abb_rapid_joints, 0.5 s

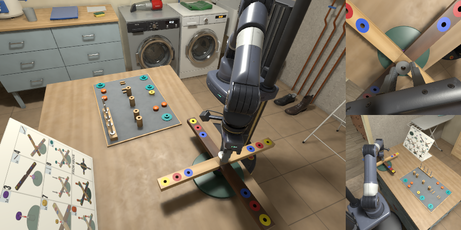R joints -54 53 57 0 70 80, 399 472 124, 0 0 -100, -43 -90 0, 32. Torso joints 533. Base. Camera 696 766 636, -27 -69 -67, -94 34 2
MoveAbsJ [-54.3,53.1,56.9,-0.1,69.9,80.1], vmax, fine, tool0;
g_MoveTo 31.6;
Set_torso [533.0];
Set_base [0.0,0.0,0.0];

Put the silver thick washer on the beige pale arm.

MoveAbsJ [-54.2,54.6,57.7,-0.1,67.5,80.0], vmax, fine, tool0;
g_MoveTo 0.0;
Set_base [0.0,0.1,0.0];
